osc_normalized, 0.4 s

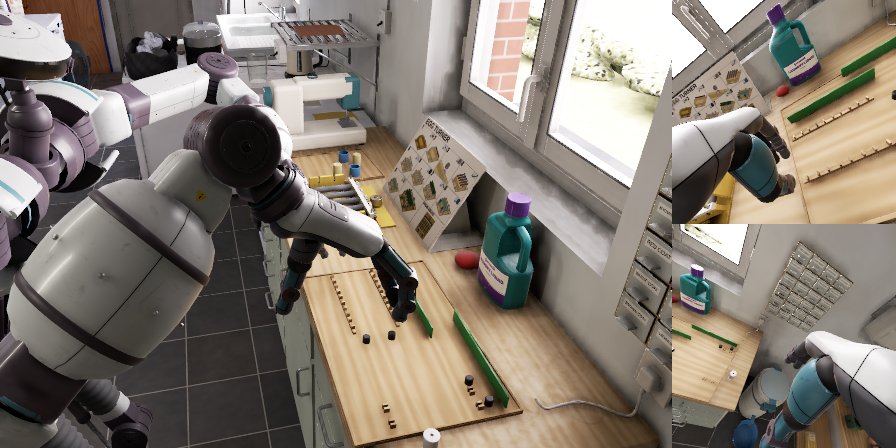R 621 -423 478, 0 0 -100, 100 0 0, 119, tips 21 -14 152, 30 130 154, 6 130 155. L 641 256 95, 1 2 -100, -95 -30 -2, 28, tips 22 -33 153, 30 -81 154, 6 -83 154. Base. Camera 587 -963 922, 4 85 -52, 100 -4 1

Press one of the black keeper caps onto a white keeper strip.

[0.000, 0.000, 0.000, 0.000, 0.000, 0.000, -1.00, 0.000, 0.000, 0.000, 0.000, 0.000, 0.000, 0.000, 0.000, 0.000, 0.101, -0.583, -0.019, -0.021, 0.005, -0.011, 0.51, 0.000, 0.011, 0.000, 0.000, -0.011, -0.002, 0.000, 0.000, 0.000, 0.000, 0.000, 0.000]
